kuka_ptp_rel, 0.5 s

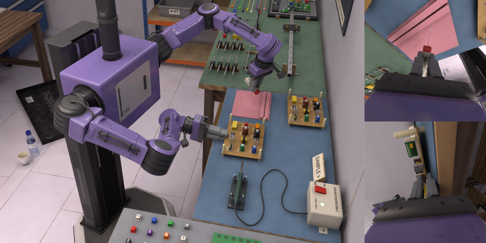R joints 72 -5 65 106 -55 124 154, 408 155 818, 95 26 -16, -15 -4 -99, 13. L joints 131 73 51 106 -34 -127 -133, 424 408 897, -22 11 -97, -44 -90 0, 17. Torso joints 638. Base. Camera 835 -920 1748, -39 70 -60, 87 49 -1

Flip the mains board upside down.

R: PTP_REL {A1 -0.13, A2 0.16, A3 0.30, A4 -0.54, A5 0.47, A6 -1.10, A7 0.44}
R: GRIP(13.0)
L: GRIP(0.0)
